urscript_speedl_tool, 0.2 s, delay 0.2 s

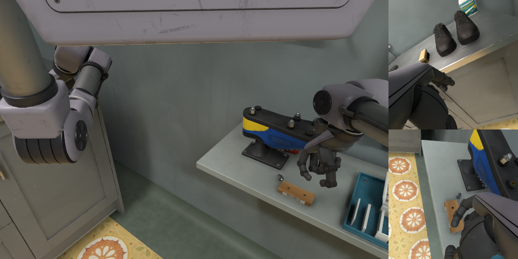R 281 432 431, -2 90 -44, -14 43 89, 17, tips 15 24 108, 23 69 110, 5 44 74, -11 40 66, -27 38 59. L -409 367 732, -4 99 10, 92 7 -38, 96, tips 15 12 123, 26 -105 124, 5 -106 125, -16 -106 122, -40 -102 103. Base. Camera 1320, 0 54 84, 100 1 0

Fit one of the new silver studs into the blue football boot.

speedl(in_tool([-0.046, 0.190, -0.180, -0.54, -0.59, -0.85]), a=5) # right
rq_move(214) # right
set_thumb([0.000, 0.000, 0.000]) # right
set_index([0.000, -0.005, -0.003]) # right
set_middle([0.000, 0.000, 0.000]) # right
set_ring([0.000, 0.000, 0.000]) # right
set_little([0.000, 0.000, 0.000]) # right
speedl(in_tool([0.000, 0.000, 0.000, 0.00, 0.00, 0.00]), a=5) # left
rq_move(0) # left
set_thumb([0.000, 0.000, 0.000]) # left
set_index([0.000, 0.000, 0.000]) # left
set_middle([0.000, 0.000, 0.000]) # left
set_ring([0.000, 0.000, 0.000]) # left
set_little([0.000, 0.000, 0.000]) # left
set_base([0.000, 0.000, 0.00])
